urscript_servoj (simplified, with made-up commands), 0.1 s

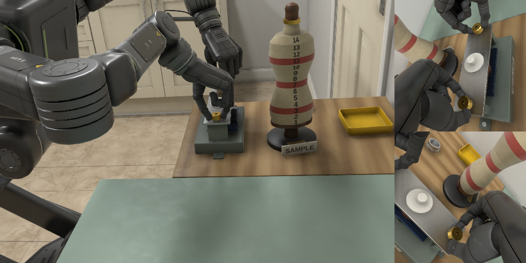R joints 100 41 -91 124 55 -77 73, 472 -88 97, 0 -1 -100, 97 24 0, 8, tips 16 31 124, 15 63 126, 6 44 70, -10 40 62, -21 39 56. L joints 116 43 -111 115 86 -41 19, 475 70 98, 0 0 -100, -55 83 0, 7, tips 13 -31 124, 16 -63 125, 7 -44 70, -10 -40 63, -21 -39 57. Torso joints 183. Base. Camera 560 -923 518, -14 87 -48, 99 10 -10
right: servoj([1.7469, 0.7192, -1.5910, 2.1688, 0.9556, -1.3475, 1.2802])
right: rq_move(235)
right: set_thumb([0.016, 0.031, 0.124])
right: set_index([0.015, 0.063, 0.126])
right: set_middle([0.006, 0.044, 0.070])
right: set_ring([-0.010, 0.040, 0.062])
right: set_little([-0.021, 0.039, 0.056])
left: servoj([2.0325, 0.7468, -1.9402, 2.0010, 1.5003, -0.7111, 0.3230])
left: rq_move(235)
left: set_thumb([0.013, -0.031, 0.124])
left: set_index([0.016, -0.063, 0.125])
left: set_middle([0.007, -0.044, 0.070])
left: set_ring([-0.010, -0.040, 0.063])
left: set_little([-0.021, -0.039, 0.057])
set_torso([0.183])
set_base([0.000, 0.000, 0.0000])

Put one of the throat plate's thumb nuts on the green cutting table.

right: servoj([1.7465, 0.8170, -1.5861, 2.1163, 1.1449, -1.0652, 0.7697])
right: rq_move(255)
right: set_thumb([0.016, 0.043, 0.120])
right: set_index([0.017, 0.048, 0.121])
right: set_middle([0.006, 0.044, 0.067])
right: set_ring([-0.010, 0.040, 0.059])
right: set_little([-0.020, 0.039, 0.054])
left: servoj([1.9639, 0.7216, -1.8361, 2.1080, 1.1233, -0.9693, 0.9848])
left: rq_move(255)
left: set_thumb([0.017, -0.045, 0.120])
left: set_index([0.017, -0.052, 0.122])
left: set_middle([0.007, -0.044, 0.068])
left: set_ring([-0.010, -0.040, 0.062])
left: set_little([-0.021, -0.040, 0.055])
set_base([0.000, 0.000, -0.0006])
